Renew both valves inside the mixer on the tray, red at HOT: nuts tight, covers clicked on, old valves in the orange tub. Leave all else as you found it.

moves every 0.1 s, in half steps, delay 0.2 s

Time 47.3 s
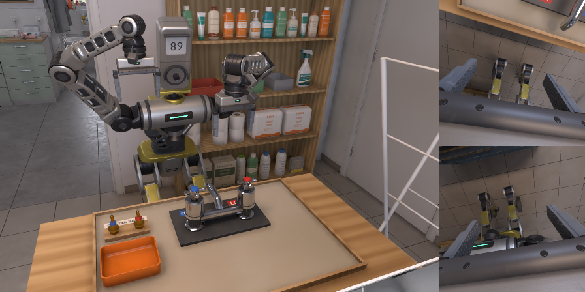C527 R437583493500600500408500461110e375562507 L513607485500600500408500460110e539566550

hold
R500496500 L500496500
R500488500e500488500 L500488500e500488500
R500478500e498476500 L500478500e500476500
R500468500e498466500 L500468500e500466500
R500458500e500460500 L500458500e500460500
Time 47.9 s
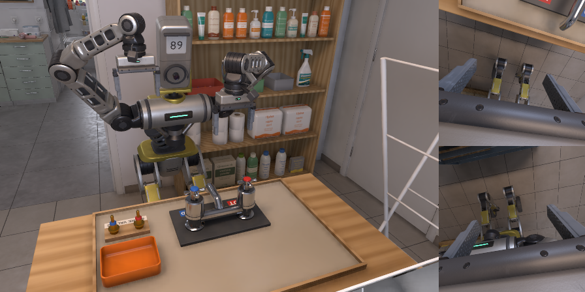C527 R437581493500600500408500460110e375561507 L513605484500600500408500460110e539565550

R500450500e504456500 L500448500e498456500
R500448500e504456502 L500448500e496456500
R500454500e502458502 L500456500e498458500
R500460500e500460500 L500460500e500460500
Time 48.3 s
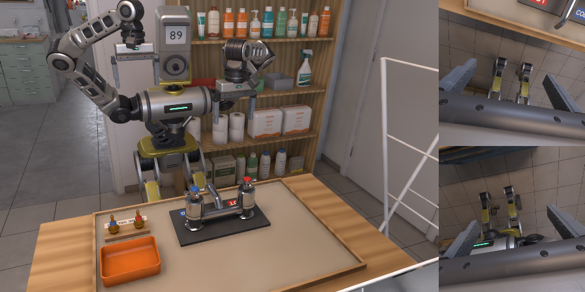C527 R437571493500600500408500461110e375552507 L513595484500600500408500460110e539556550

R500464500e498462498 L500464500e502462500
R500462500e500460498 L500462500e502460500
R500458500e500458500 L500458500e500458500
R500458500e500458500 L500458500e500458500
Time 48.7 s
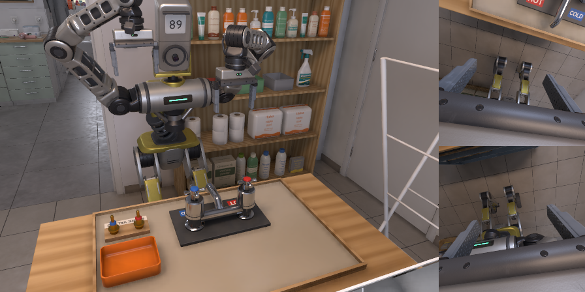C527 R437562493500600500408500461110e375543507 L513586485500600500408500460110e539547550

R500458500e500458502 L500458500e500458500
R500458500e500458502 L500458500e500460500
R500460500e500460500 L500460500e500460500
R500462500e500462498 L500462500e500460500
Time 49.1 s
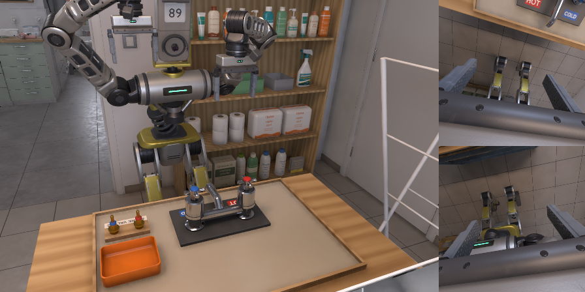C527 R437552493500600500408500461110e375534507 L513576484500600500408500460110e539538550

R500464500e500462498 L500464500e500460500
R500462500e500460500 L500462500e500460500
R500460500e500460500 L500460500e500460500
R500460500e500460500 L500460500e500460500
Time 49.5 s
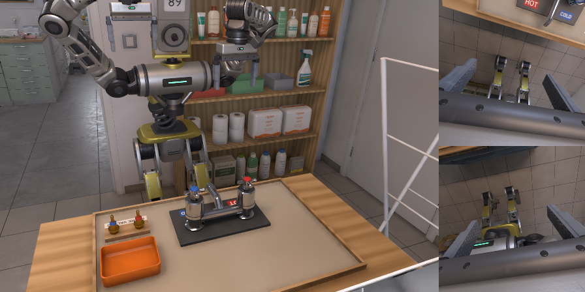C527 R437544493500600500408500461110e375525507 L513568484500600500408500460110e539529550

R500464500e498462500 L500464500e502462500
R500472500e496464498 L500472500e504462500
R500484500e496476498 L500484500e504474500
hold
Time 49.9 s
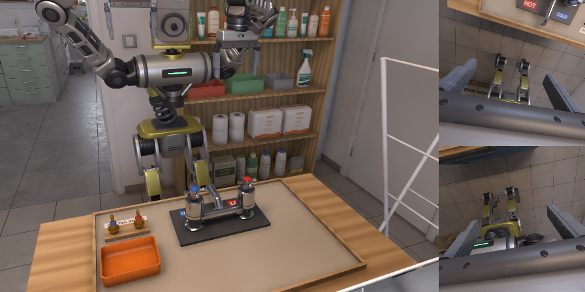C527 R437535493500600500408500460110e375517507 L513559484500600500408500460110e539521550

hold
R500498500
hold
hold
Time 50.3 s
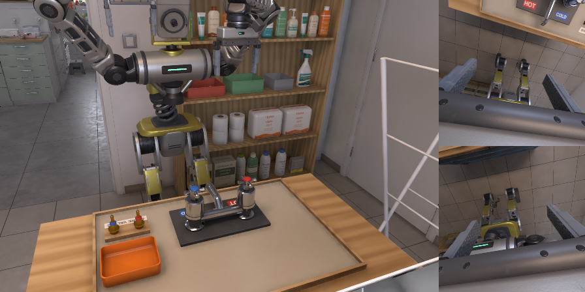C527 R437534493500600500408500461110e374514506 L513558484500600500408500460110e539517550

B502500499
B512500496
B528500491
B541500487
B545499485
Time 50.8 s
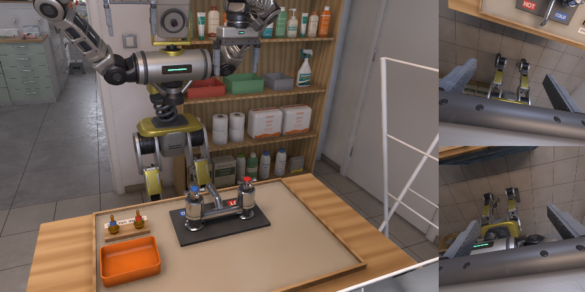C527 R437534493500600500408500461110e375514505 L513558483500600500408500461110e540517548

B540499487
B526500491
B511500496
B508500500
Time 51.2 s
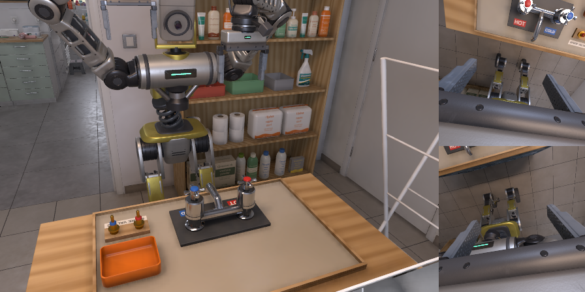C527 R440534475500600500406500465110e379514491 L516559463500600500406500465110e545517528

B515500501
B518500500
B512500500
B512500502
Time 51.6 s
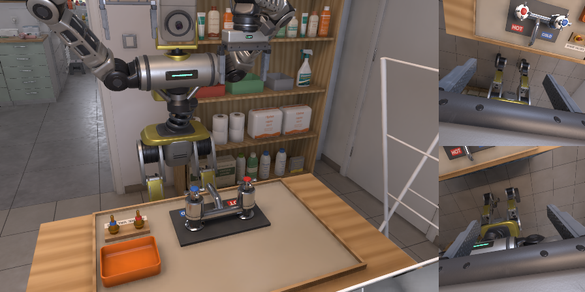C527 R442534471500600500406500465110e381513486 L517558458500600499406500465110e547517522

B520500506
B526500507
B522500506
hold
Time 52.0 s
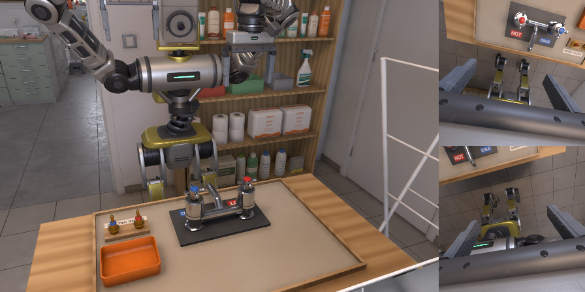C527 R444533465500600500407500465110e384513479 L520557452500600499406500465110e550517516

hold
hold
hold
hold
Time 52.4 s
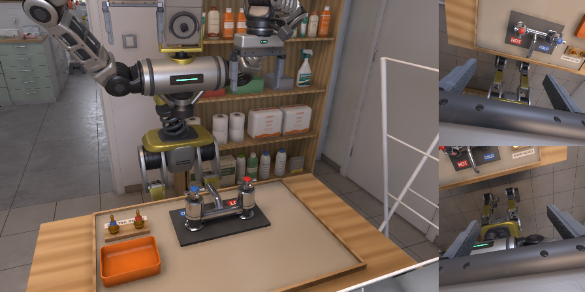C527 R448534458500600500407500464110e386514473 L524558447500600500407500463110e552517511

hold
hold
L500524494500500500496
L499550488500500500489
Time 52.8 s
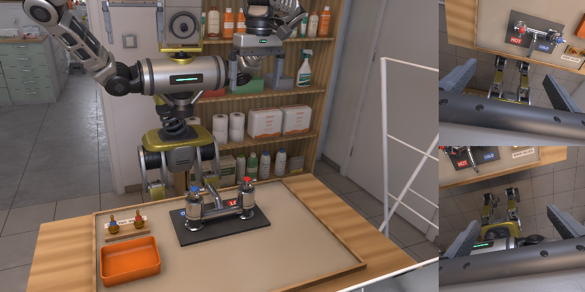C527 R448534458500600500407500464110e386513473 L524558447500600500407500464110e552517512

L499576482
L496592478500502500493e510526477
L496602476e508528473
L496604474500500500493e506532469
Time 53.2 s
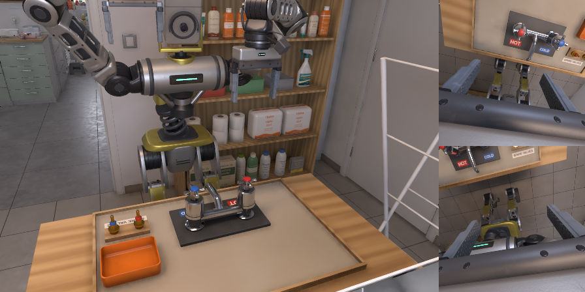C527 R448534458500600500407500464110e386513473 L523568444500600500407500463099e554521509

L496604474e503538468
L496604476500502500493e501540466
L496602476e499542464
L496596476498500500496e495542466
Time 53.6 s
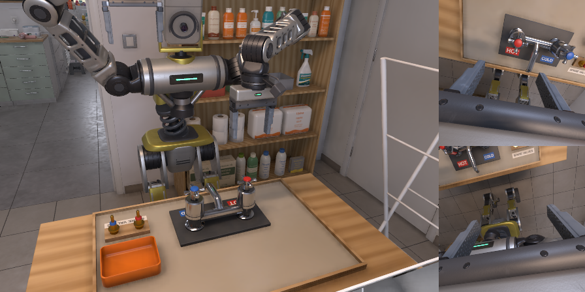C527 R448534458500600500407500464110e386514473 L523591439500600500407500464085e555528502

L496578480498500500500
L497556486
L500528494
L500508498
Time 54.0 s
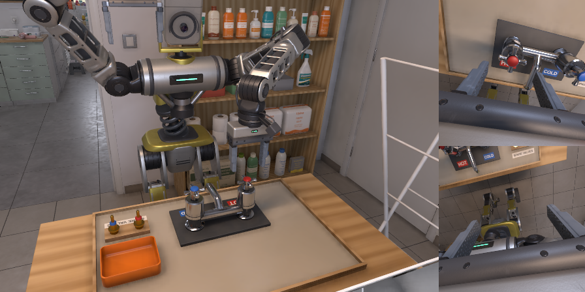C527 R448534458500600500407500464110e386514473 L522610434500600500406500465074e554537495

hold
hold
L502518502
L504538504
L502544502
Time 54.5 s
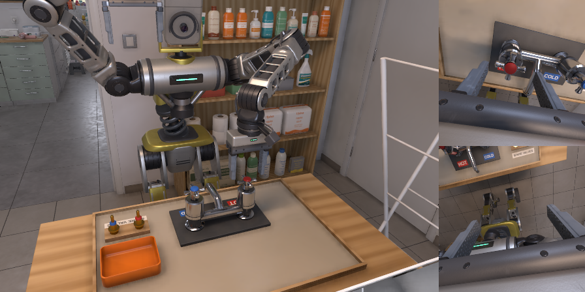C527 R448534458500600500407500464110e386514473 L522615433500600500406500465074e554539494

L500536500
L500520500
hold
hold
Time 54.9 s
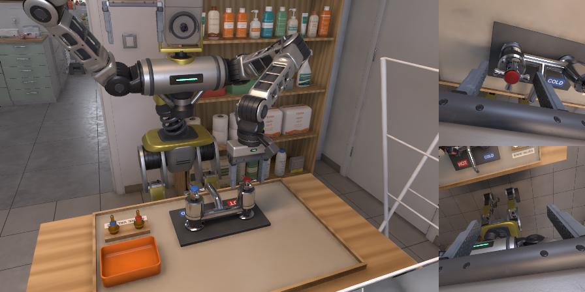C527 R448534458500600500407500464110e386514473 L522623433500600500406500465074e555543492

L500498500500500500460
L500498500500500500460
L500500500500500500460
L500500500500500500490
